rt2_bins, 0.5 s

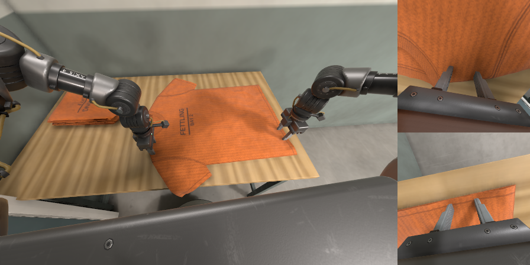R 427 -465 15, 0 -1 -100, -100 3 0, 49. L 439 156 14, 0 0 -100, -100 2 0, 49. Base. Head -8 56. Camera 119 -10 567, 55 -8 -83, -14 -99 0

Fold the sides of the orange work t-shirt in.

0 128 128 128 128 128 127 158 128 129 127 128 128 127 158 128 128 128 128 128
